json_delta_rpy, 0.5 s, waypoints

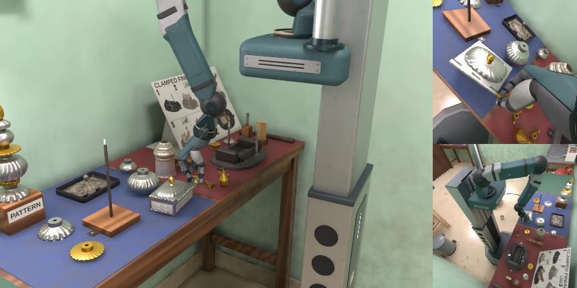R 300 114 58, -34 6 -94, 94 10 -34, 1, tips 15 35 124, 16 57 125, 7 44 63. Base. Camera -310 1128 611, 44 -83 -35, -88 -47 1

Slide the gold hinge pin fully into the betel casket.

{"arm": {"position": {"x": -0.4, "y": 2.4, "z": 3.7}, "rotation": {"roll": 0.1, "pitch": 0.0, "yaw": 0.0}, "grip": 0.10, "thumb": {"thumb_x": -0.2, "thumb_y": -8.3, "thumb_z": 0.2}, "index": {"index_x": -1.1, "index_y": 8.5, "index_z": 0.3}, "middle": {"middle_x": 0.0, "middle_y": 0.0, "middle_z": 0.9}}, "base": {"forward": 0.1, "left": 0.0, "turn_left": 0.0}}
